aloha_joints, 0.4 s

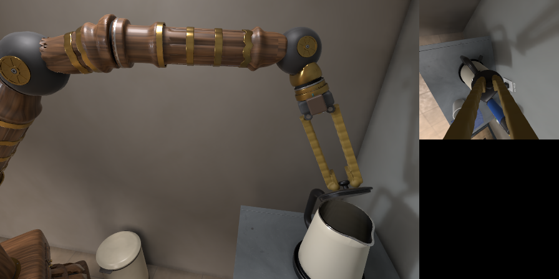R joints 31 37 56 -18 64 114, 951 -662 292, 19 -43 -88, 59 -67 45, 21. Camera 451 -848 641, 48 74 -48, 83 -56 -2
[0.541, 0.654, 0.985, -0.312, 1.112, 1.996, 0.15]

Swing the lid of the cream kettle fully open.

[0.444, 0.646, 1.067, -0.664, 1.094, 2.163, 0.08]
